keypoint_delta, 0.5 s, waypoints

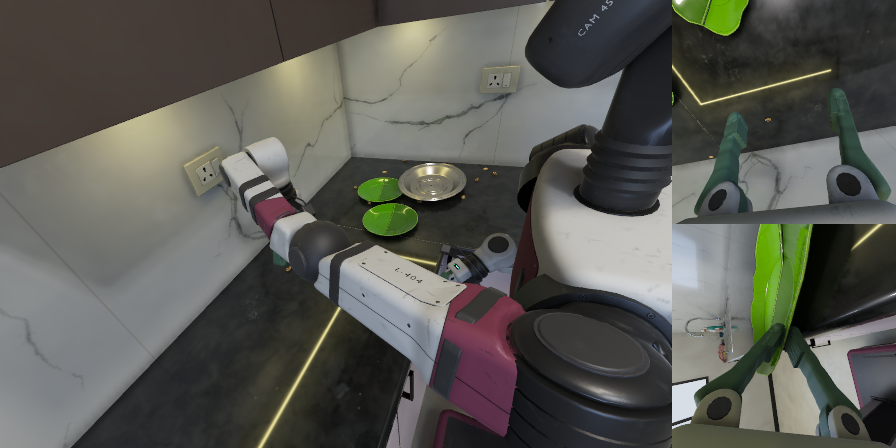R 135 621 495, -86 46 -23, 45 89 12, 1. L -162 417 526, 0 100 0, -45 0 -89, 100. Camera 642, -9 58 81, 99 15 0

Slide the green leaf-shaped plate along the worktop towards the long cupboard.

R425496472541513430536505434 L500500500
